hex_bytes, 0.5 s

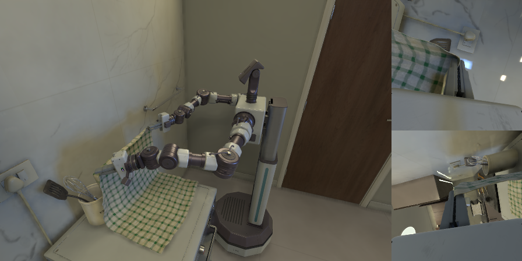R -273 482 905, -71 0 -71, -1 100 0, 2. L -398 484 547, -97 17 -19, -17 -98 -3, 2. Camera 1683, 0 48 88, 100 1 0

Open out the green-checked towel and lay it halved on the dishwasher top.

81581D801800800800FFF7F57E28118087FC808F24
